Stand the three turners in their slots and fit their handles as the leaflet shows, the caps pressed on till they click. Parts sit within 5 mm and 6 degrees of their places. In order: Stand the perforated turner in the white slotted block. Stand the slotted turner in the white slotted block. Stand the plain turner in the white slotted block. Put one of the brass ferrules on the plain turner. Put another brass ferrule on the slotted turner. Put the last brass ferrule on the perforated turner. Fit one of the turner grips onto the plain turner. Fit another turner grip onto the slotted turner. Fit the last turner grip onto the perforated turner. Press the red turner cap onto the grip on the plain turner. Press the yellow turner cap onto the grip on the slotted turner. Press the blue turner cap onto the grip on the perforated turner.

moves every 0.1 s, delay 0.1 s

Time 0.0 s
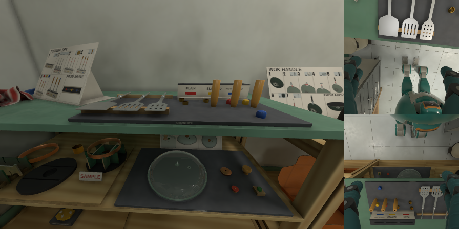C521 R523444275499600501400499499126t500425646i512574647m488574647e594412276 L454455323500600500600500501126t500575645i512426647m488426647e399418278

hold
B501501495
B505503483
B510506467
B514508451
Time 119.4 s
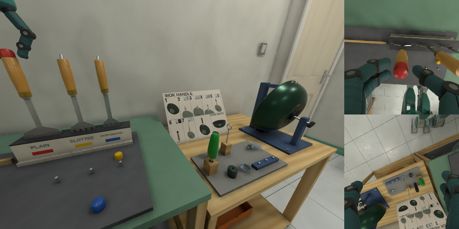C521 R571458283500600500400500499126t500425646i512574647m488574647e623436242 L393489331498600499593503537035t500527645i512474647m488475647e381444259

L510499475
L513509472
L517522471
L521532473
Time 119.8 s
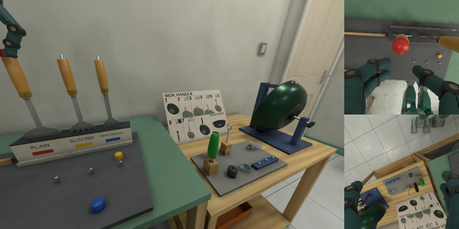C521 R571458283500600500400500499126t500425646i512574647m488574647e623436242 L399493319498600499593503537035t500527645i512474647m488475647e375444251

L525536479
L529537485500500499500e498505500
L533537491e503505508
L535536496e507507515
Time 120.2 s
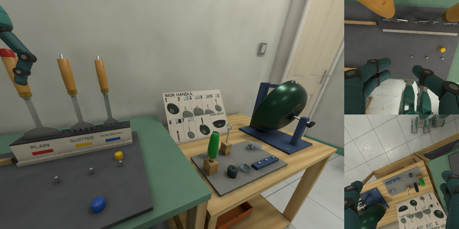C521 R571458283500600500400500499126t500425646i512574647m488574647e623436242 L411509312498600499593502537035t500527645i512475647m488475647e373447250

L536535499
L536536500
L536536499500500499500
L536536499
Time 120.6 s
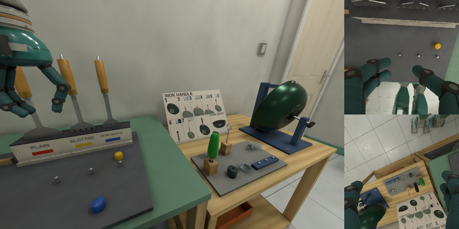C521 R571458283500600500400500499126t500425646i512574647m488574647e623436242 L427525312499600499593502537035t500527645i512475647m488475647e378452259

L536536501
L535536504
L533536510e524517527
L531535517501500499500e527518526
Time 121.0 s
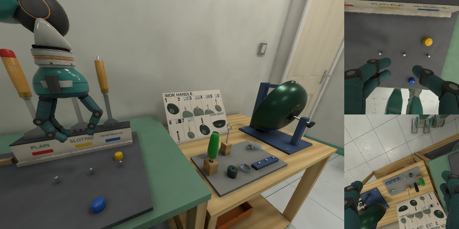C521 R571458283500600500400500499126t500425646i512574647m488574647e623436242 L442540314499600499593502537035t500527645i512475647m488475647e387459271

L527532524
L522528528
L515523524
L508514518
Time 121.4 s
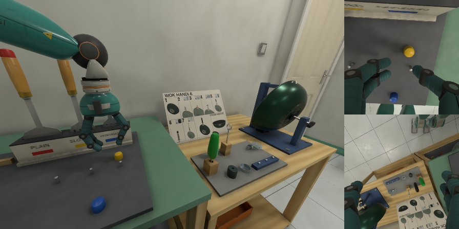C521 R571458283500600500400500499126t500425646i512574647m488574647e623436242 L452553325499600499593501537035t500527645i512475647m488475647e399468280

L504506510
L502503504
hold
L500500500
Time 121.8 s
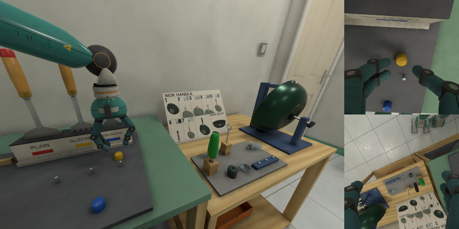C521 R571458283500600500400500499126t500425646i512574647m488574647e623436242 L453555327500600500593501537035t500527645i512475647m488475647e402470281

hold
hold
L500510500
L500520500
L500525499
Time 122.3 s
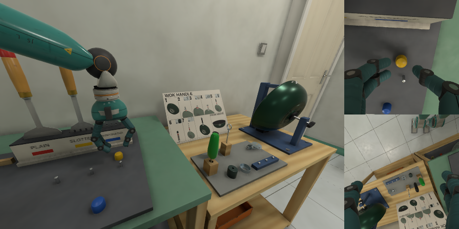C521 R571458283500600500400500499126t500425646i512574647m488574647e623436242 L453559327500600500593501537035t500527645i512475647m488475647e402472282

L499521500
L500513500
hold
hold
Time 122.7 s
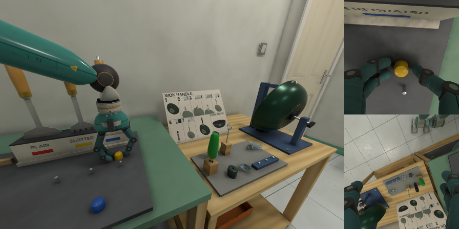C521 R571458283500600500400500499126t500425646i512574647m488574647e623436242 L453565327500600500593501537035t500527645i512475647m488475647e403476282

Lt500496500i500505500m500505500
Lt500495500i500506500
Lt500495500i500506500m500505500
Lt500495500i500506500m500506500
Lt500495500i500506500m500505500
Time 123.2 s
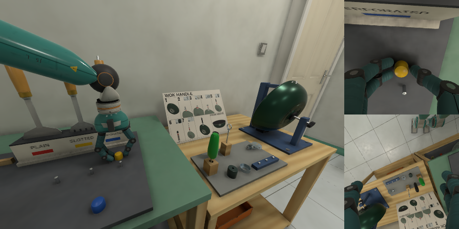C521 R571458283500600500400500499126t500425646i512574647m488574647e623436242 L453565327500600500593501537026t500522645i512480647m488479647e403476282

Lt500495500i500506500m500506500
Lt500499500i500506500m500506500
Lt500497499i500503499m500503499
Lt500491497i500506497m500505497
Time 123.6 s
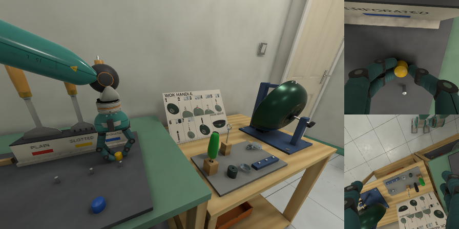C521 R571458283500600500400500499126t500425646i512574647m488574647e623436242 L453565327500600500593501537018t500519646i512485648m488484647e403476282

Lt500486494i500509496m500508496
Lt500486494i500509496m500509496
Lt500487495i500509497m500510497
Lm500511496
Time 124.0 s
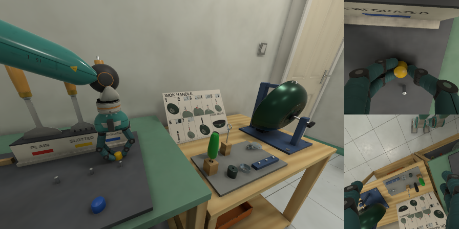C521 R571458283500600500400500499126t500425646i512574647m488574647e623436242 L453565327500600500593501537015t500517645i512486647m488484646e403476282

hold
hold
L500491500
L500481498
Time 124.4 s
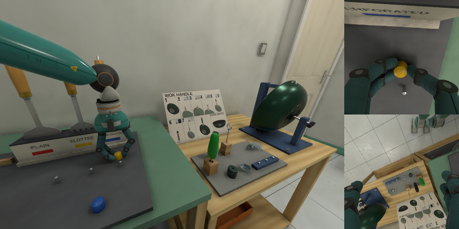C521 R571458283500600500400500499126t500425646i512574647m488574647e623436242 L453564327500600500593501537015t500517645i512486647m488484646e403475282

L499470490
L498464482
L493458482e482471488
L489455485e482471486
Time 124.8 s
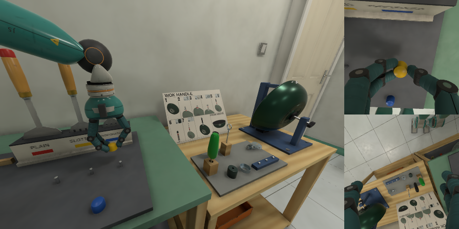C521 R571458283500600500400500499126t500425646i512574647m488574647e623436242 L452551322500600500593500537015t500517645i512486647m488484646e398468279

L485453491e483473485
L483453498e485476485
L483453500e487478485
L482452500e489479485
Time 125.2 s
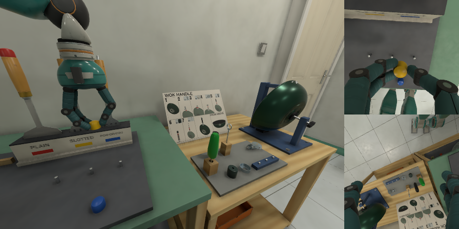C521 R571458283500600500400500499126t500425646i512574647m488574647e623436242 L445528319500600500593500537015t500517645i512486647m488484646e390454271

L481452501e490480485
L481453503e492481486
L480456506
L479456511500500500500
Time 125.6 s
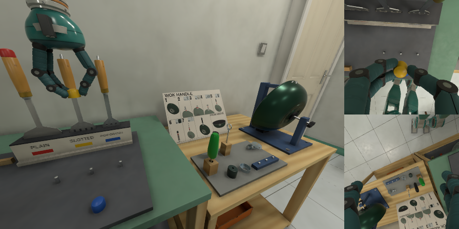C521 R571458283500600500400500499126t500425646i512574647m488574647e623436242 L436507320500600500593500537015t500517645i512486647m488484646e386446265

L477459516
L475461520
L475466524
L476471526
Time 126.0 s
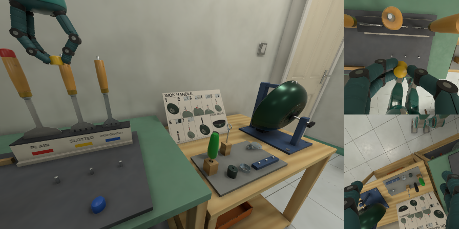C521 R571458283500600500400500499126t500425646i512574647m488574647e623436242 L426490329500600500593500537015t500517645i512486647m488484646e388442265

L481479523
L488487517
L494494509
L497497503
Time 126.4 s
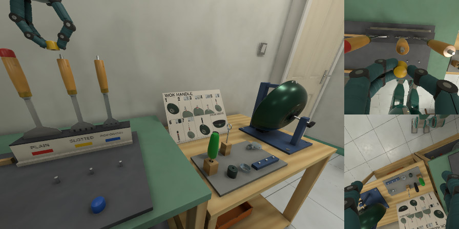C521 R571458283500600500400500499126t500425646i512574647m488574647e623436242 L420484336500600500593500537015t500517645i512486647m488484646e392441269

L499499501
hold
hold
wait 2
L499501507
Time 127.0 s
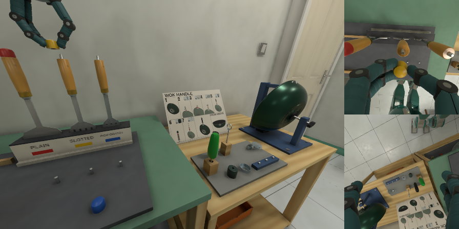C521 R571458283500600500400500499126t500425646i512574647m488574647e623436242 L419484336500600500593500537015t500517645i512486647m488484646e393441269

L497502514501500501500
L497505514
L498507510501500501500
L498509505
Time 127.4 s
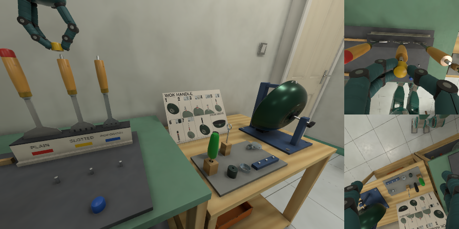C521 R571458283500600500400500499126t500425646i512574647m488574647e623436242 L418485341499600501593501537015t500517645i512486647m488484646e396442272

L499508502
L500505501
hold
hold
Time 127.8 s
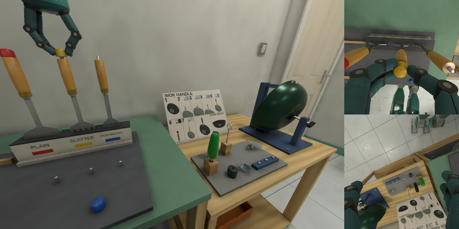C521 R571458283500600500400500499126t500425646i512574647m488574647e623436242 L418488342498600501593501537015t500517645i512486647m488484646e396443272

hold
L500503499t500481491i500515493m500517493
L500507499t500473486i500521490m500523490
L500509500i500522490
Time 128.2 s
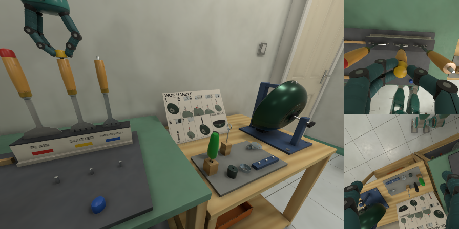C521 R571458283500600500400500499126t500425646i512574647m488574647e623436242 L418489342498600501593501537013t500516645i512487646m488485646e395444272

L500509501t500473486
L500511501
L500513501
L500513501
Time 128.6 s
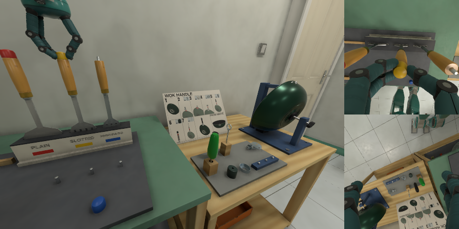C521 R571458283500600500400500499126t500425646i512574647m488574647e623436242 L418490342498600502593501537012t500515644i512487646m488485646e395444272

L499513501
L499509501
L499505501
L500501501
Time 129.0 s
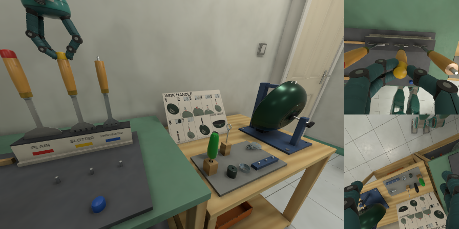C521 R571458283500600500400500499126t500425646i512574647m488574647e623436242 L418490342498600501593501537012t500515644i512487646m488485646e395444272

L500497501
hold
hold
hold
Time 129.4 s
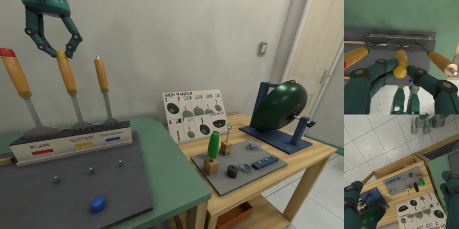C521 R571458283500600500400500499126t500425646i512574647m488574647e623436242 L418489342498600501593501537012t500516644i512487646m488485646e395444272

hold
L500499500
L500500500
L500501500
L500503500t500481491i500515494m500516494
Lt500494498i500505499m500505499
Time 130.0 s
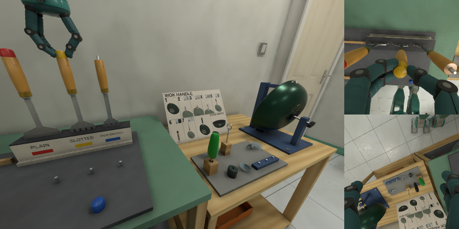C521 R571458283500600501400500499126t500425646i512574647m488574647e623436242 L418489342498600501593501537013t500516644i512487646m488485646e395444272

Lt500501500i500499500m500499500
Lt500502500i500498500m500498500
Lt500503500i500497500m500497500
Lt500504500i500495500m500496500
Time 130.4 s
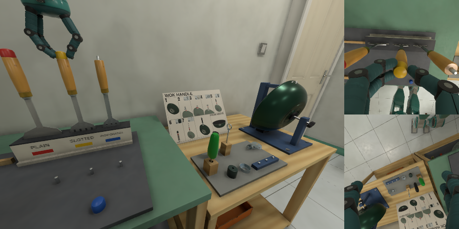C521 R571458283500600500400500499126t500425646i512574647m488574647e623436242 L418489342498600501593501537018t500518645i512485647m488482647e395444272

Lt500508500i500489500m500492500
Lt500506501m500492500
Li500494500m500495500
Li500498500m500499500
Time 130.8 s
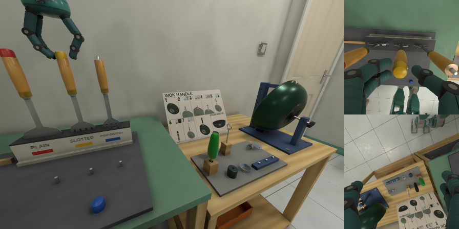C521 R571458283500600500400500499126t500425646i512574647m488574647e623436242 L418490342498600501593501537033t500526645i512475647m488475647e395444272

hold
hold
L503497492
L507496482e489492488
L510501473
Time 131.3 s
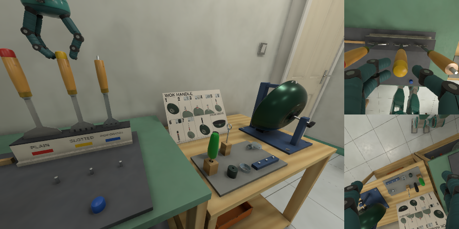C521 R571458283500600500400500499126t500425646i512574647m488574647e623436242 L419489340498600501593501537035t500526646i512474647m488475647e393442269

L513511469
L514524467
L514533467
L515537467
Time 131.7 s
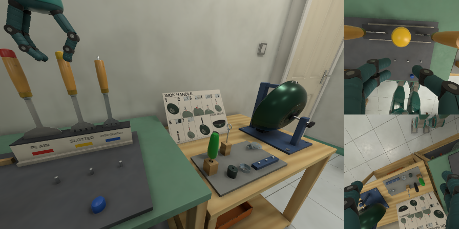C521 R571458283500600500400500499126t500425646i512574647m488574647e623436242 L425496326498600502593501537035t500526646i512474647m488475647e384444262

L517537468499500499500
L519538470
L520539472
L522540475e500508504
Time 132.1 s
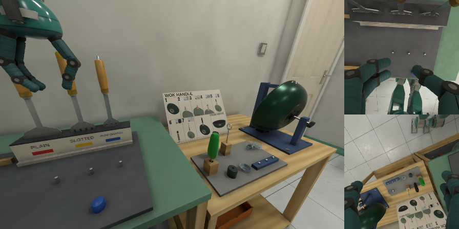C521 R571458283500600500400500499126t500425646i512574647m488574647e623436242 L433512313499600501593501537035t500526646i512474647m488475647e380448260

L524540477
L525540479
L526540481
L526541481499500499500
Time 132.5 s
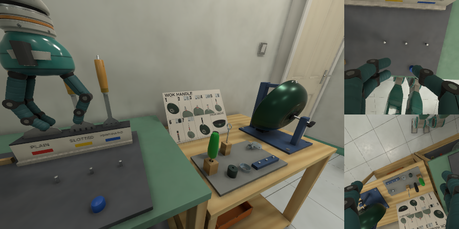C521 R571457283500600500400500499126t500425646i512574647m488574647e623436242 L443529303499600501593501537035t500526646i512474647m488475647e383454265

L526541480
L525539480
L523536480e516519516
L518529484e514515512
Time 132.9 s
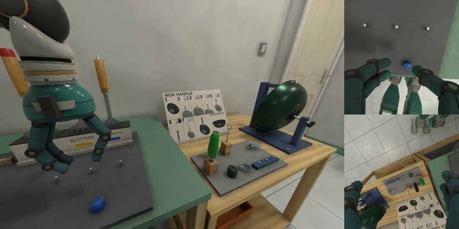C521 R571458283500600500400500499126t500425646i512574647m488574647e623436242 L454547294499600500593501537035t500526646i512474647m488475647e390463273

L512519489e509511508
L506510494
L502505497
hold
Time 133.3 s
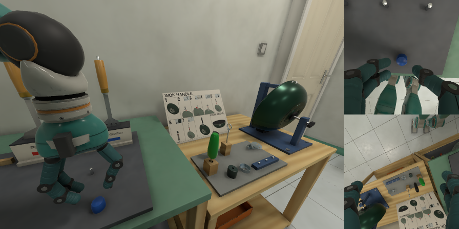C521 R571458283500600500400500499126t500425646i512574647m488574647e623436242 L459554290500600500593500537035t500526646i512474647m488475647e392466276

L500500500
hold
hold
L500505500
L500512500
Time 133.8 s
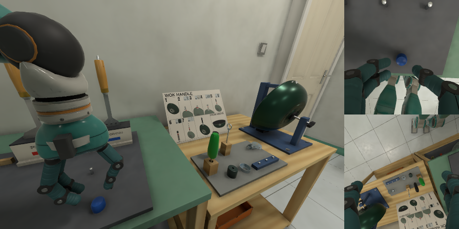C521 R571458283500600500400500499126t500425646i512574647m488574647e623436242 L459555290500600500593500537035t500526646i512474647m488475647e393467276

L500518500
L500521500
L500518500
L500513500
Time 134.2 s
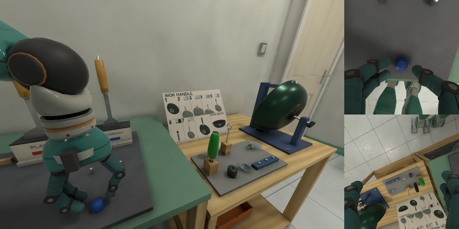C521 R571458283500600500400500499126t500425646i512574647m488574647e623436242 L459563290500600500593500537035t500526646i512474647m488475647e394472277

L500507500
hold
L500500500
Lt500495500i500504500m500504500
Lt500494500i500505500m500505500
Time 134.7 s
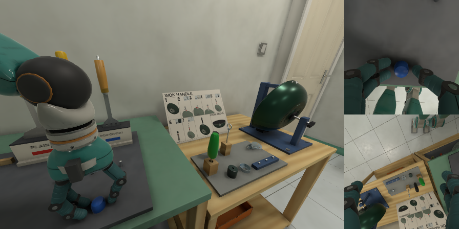C521 R571458283500600500400500499126t500425646i512574647m488574647e623436242 L459565290500600500593500537034t500526646i512474647m488475647e394473277

Lt500494500i500505500m500505500
Lt500494500i500505500m500505500
Lt500494500i500505500m500505500
Lt500494500i500505500m500505500
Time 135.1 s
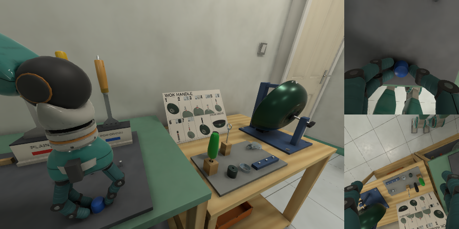C521 R571458283500600500400500499126t500425646i512574647m488574647e623436242 L459565290500600500593500537021t500518646i512481647m488481647e394473277

Lt500494500i500505500m500505500
Lt500497498i500502499m500502499
Lt500492497i500505498m500505498
Lt500488494i500509496m500509496
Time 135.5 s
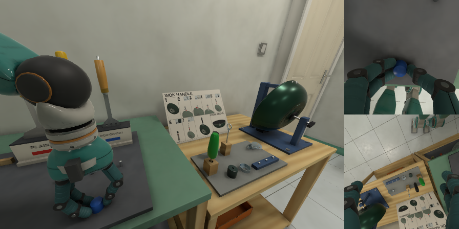C521 R571458283500600500400500499126t500425646i512574647m488574647e623436242 L459565290500600500593500537016t500516646i512483647m488483647e394473277

Lt500486494i500510496m500510496
Lm500511496
Li500510497
hold
